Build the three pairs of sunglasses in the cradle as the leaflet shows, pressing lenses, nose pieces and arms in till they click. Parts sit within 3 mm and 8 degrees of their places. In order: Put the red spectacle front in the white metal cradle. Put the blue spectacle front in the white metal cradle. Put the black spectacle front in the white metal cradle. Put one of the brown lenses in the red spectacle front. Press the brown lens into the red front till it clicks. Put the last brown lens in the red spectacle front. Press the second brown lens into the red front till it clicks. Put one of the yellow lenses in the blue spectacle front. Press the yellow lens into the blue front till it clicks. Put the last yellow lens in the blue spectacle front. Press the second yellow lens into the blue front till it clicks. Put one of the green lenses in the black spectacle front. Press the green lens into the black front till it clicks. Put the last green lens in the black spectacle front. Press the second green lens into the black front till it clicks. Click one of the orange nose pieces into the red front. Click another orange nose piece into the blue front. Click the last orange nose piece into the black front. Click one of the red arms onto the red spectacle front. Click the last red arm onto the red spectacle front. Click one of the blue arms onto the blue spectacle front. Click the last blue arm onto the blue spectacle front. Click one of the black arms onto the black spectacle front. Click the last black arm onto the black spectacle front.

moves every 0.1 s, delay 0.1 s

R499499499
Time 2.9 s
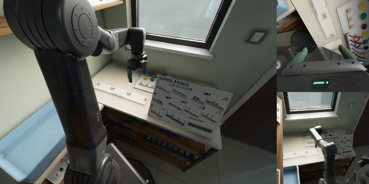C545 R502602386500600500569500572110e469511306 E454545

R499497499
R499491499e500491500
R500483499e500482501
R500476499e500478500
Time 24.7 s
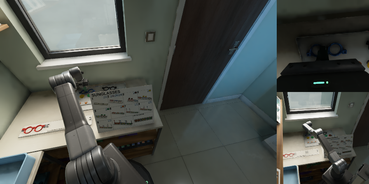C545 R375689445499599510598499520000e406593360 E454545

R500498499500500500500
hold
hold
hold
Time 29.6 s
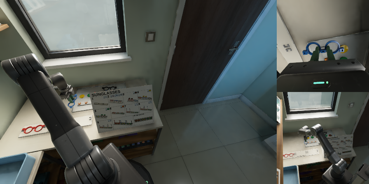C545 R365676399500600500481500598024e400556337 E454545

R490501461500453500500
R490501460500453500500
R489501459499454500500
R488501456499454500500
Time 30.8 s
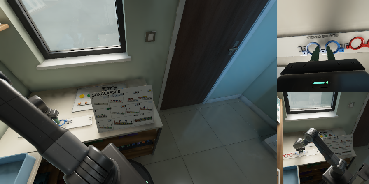C545 R353684353501600500402501479024e388548314 E454545

hold
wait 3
R501499501
hold
R501500500
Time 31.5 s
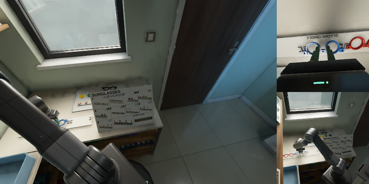C545 R353684354501600500402500479024e388548314 E454545

hold
hold
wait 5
R501503499
R501507498
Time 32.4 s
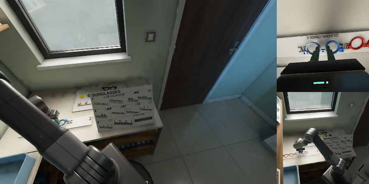C545 R353684354501600500402500479024e387549314 E454545

R501508498
R501507499
R501505500
R501504500
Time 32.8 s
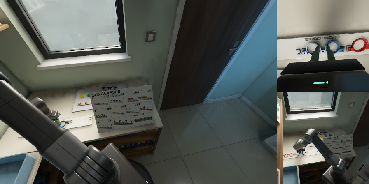C545 R353687353501600500402501479024e386551315 E454545

R501502500
hold
hold
R501500500500501500515
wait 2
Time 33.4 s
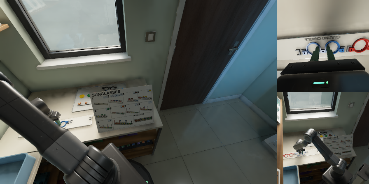C545 R353688353500600500402500480024e386551315 E454545

hold
hold
hold
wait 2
R501487499
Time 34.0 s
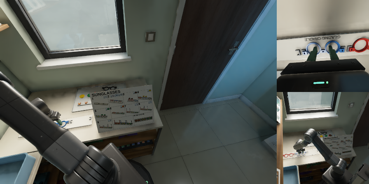C545 R353688353501600500402501480039e386552315 E454545

R502474501
R506466507500501501500
R513467516500504500500
R523476529500509500500
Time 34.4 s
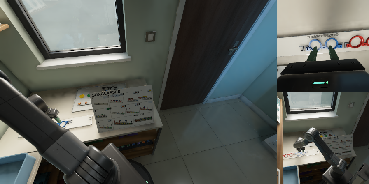C545 R355677356500600500402500481039e393543315 E454545

R532488540500515500500
R537496547500520500500
R538499549500522500500
R538500549500524500500
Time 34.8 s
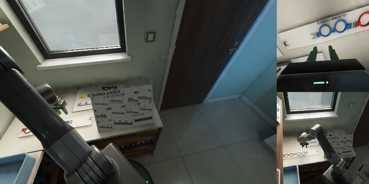C545 R366673371500600499400500502039e399542322 E454545

R539500549500526500500
R538500549501528500500
R538500549501529499500
R538500549501529499500
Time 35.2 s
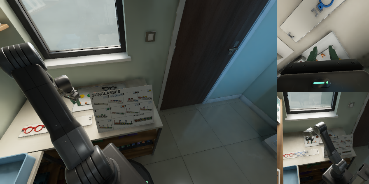C545 R383673392499600499408500540039e409546336 E454545

R539500549500529500500
R538499549500529500500
R538500548501529499500
R538500548501527499500
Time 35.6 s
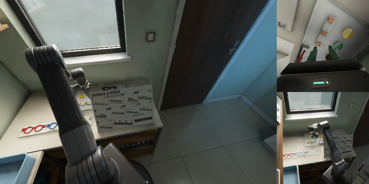C545 R400673414499600499434500576039e418552348 E454545

R538499549501526500500
R538499549501524500500
R537500547500522500500
R535503545500520500500
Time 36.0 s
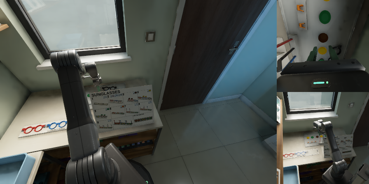C545 R418673438500600500473500596039e430566362 E454545

R532507541501517500500
R522511528501510500500
R512513515
R504509505
